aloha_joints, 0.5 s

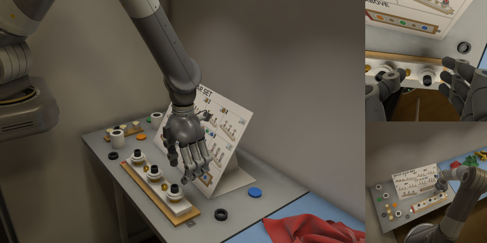R joints 50 39 22 119 -41 32 71, 455 -242 125, -1 -2 -100, 15 -99 2, 66, tips 0 -52 176, 30 38 178, 0 38 178, -30 38 178. Torso joints 869. Camera 76 -922 664, 43 78 -45, 87 -49 -2
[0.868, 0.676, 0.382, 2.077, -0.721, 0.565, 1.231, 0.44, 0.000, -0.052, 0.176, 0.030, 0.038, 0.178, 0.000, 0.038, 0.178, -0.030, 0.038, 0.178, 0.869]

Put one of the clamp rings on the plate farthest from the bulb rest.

[1.008, 0.767, 0.500, 1.943, -0.843, 0.682, 0.668, 0.35, 0.000, -0.041, 0.176, 0.030, 0.035, 0.178, 0.000, 0.035, 0.178, -0.030, 0.036, 0.178, 0.869]
